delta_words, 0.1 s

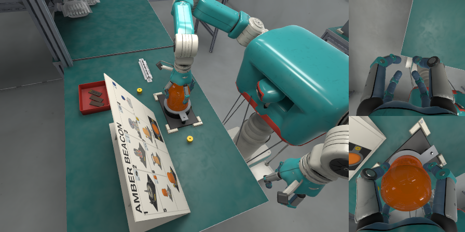R 58 536 510, -1 100 0, 90 0 43, 88, tips 0 -53 124, 51 0 123, 0 49 123, -51 0 123. L 309 466 126, 1 100 0, -98 1 18, 36, tips 0 25 123, 25 0 123, 0 -25 123, -25 0 123. Camera 1398, 6 81 59, 100 -7 0

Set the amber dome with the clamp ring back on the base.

R down 1 tipaway 0 open 4t500497500i503500500m500502500r497500500 L right 0 close 1i500500500m500500500r500500500
